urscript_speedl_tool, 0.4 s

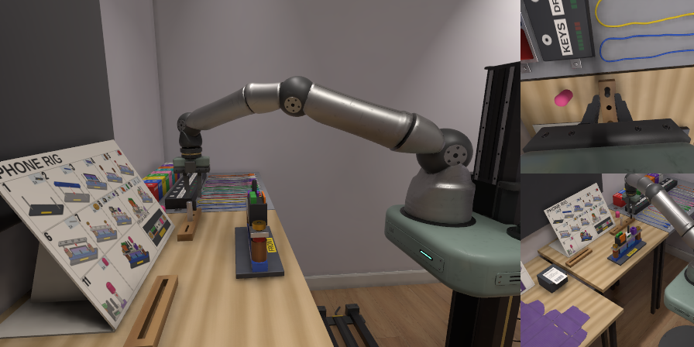R -221 252 916, 0 100 0, 100 0 9, 26. Base. Camera 1129, 0 20 98, 100 1 0

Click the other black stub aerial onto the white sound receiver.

speedl(in_tool([0.000, 0.000, 0.009, 0.00, 0.00, 0.00]), a=5)
rq_move(194)
set_base([0.000, 0.000, 0.000])
